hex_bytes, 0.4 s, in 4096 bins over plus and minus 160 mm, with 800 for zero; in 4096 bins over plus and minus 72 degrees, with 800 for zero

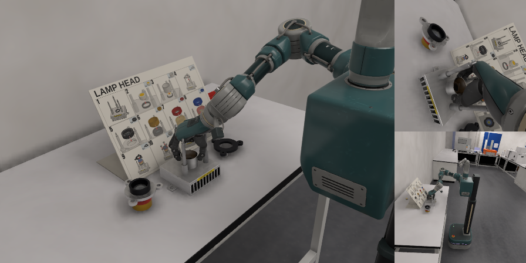R -45 564 882, -3 98 21, -99 -6 13, 45, tips 15 15 124, 24 75 125, 6 75 125, -10 41 57, -22 41 51. Base. Camera 643, -2 48 88, 100 4 0

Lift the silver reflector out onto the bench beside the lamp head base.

76A82350B800800800AF78008008008008008008008008008028197EE800800800800800800
